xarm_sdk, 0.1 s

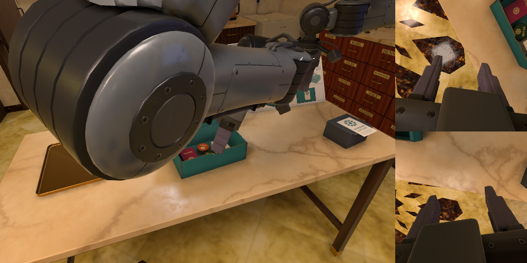R 172 -168 1075, 2 1 -100, -20 -98 -2, 69. L 220 177 1069, 28 11 -95, 31 -95 -1, 55. Base. Camera -31 552 1402, 54 -62 -57, -77 -63 -4
right.set_servo_cartesian([171.8, -168.2, 1074.6, -179.1, -0.8, -11.6])
right.set_gripper_position(623)
left.set_servo_cartesian([219.8, 176.6, 1068.5, -179.1, -17.2, 18.0])
left.set_gripper_position(500)
base.move(0.0, 0.0, 0.0)

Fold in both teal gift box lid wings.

right.set_servo_cartesian([188.3, -170.6, 1073.8, -178.5, -1.5, -4.1])
right.set_gripper_position(424)
left.set_servo_cartesian([237.4, 175.6, 1068.2, -178.7, -17.4, 10.1])
left.set_gripper_position(471)
base.move(0.2, 0.0, 0.0)
